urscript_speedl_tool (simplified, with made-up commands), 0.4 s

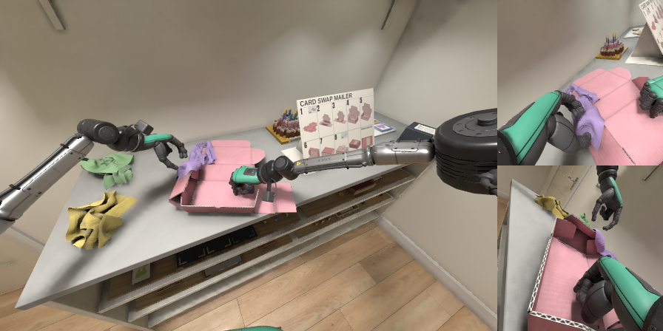R -37 474 392, -25 96 10, -90 -28 33, 0, tips 21 44 80, 17 47 124, 6 44 74, -10 40 67, -22 39 60. L -230 360 430, 35 94 2, -17 8 -98, 41, tips 16 -22 124, 23 -78 125, 6 -78 124, -10 -40 65, -21 -39 59. Base. Head -6 33. Camera 489, 1 66 75, 100 -1 0

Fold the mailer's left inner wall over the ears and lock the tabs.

right: speedl(in_tool([0.000, 0.000, 0.000, 0.00, 0.00, 0.00]), a=5)
right: rq_move(255)
right: set_thumb([0.000, 0.000, 0.000])
right: set_index([0.000, 0.005, 0.002])
right: set_middle([0.000, 0.000, 0.000])
right: set_ring([0.000, 0.000, 0.000])
right: set_little([0.000, 0.000, 0.000])
left: speedl(in_tool([-0.009, 0.012, 0.047, -0.06, 0.22, -0.28]), a=5)
left: rq_move(104)
left: set_thumb([0.000, 0.000, 0.000])
left: set_index([0.000, 0.000, 0.000])
left: set_middle([0.000, 0.000, 0.000])
left: set_ring([0.000, 0.000, 0.000])
left: set_little([0.000, 0.000, 0.000])
set_base([0.000, 0.000, 0.000])
set_head([0.00, 0.00])
